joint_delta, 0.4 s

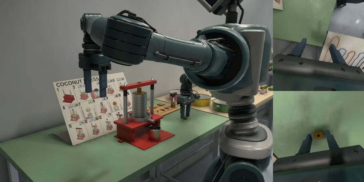R joints 71 89 -111 126 -117 58 -114, 260 -372 24, 0 0 -100, 35 94 0, 42. L joints 115 66 -102 113 -76 97 -64, 400 300 302, 0 0 -100, -94 35 0, 70. Torso joints 437. Base. Camera -38 929 485, 41 -88 -24, -91 -42 0

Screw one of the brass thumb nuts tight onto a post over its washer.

R490491495491490487507500 B500500500
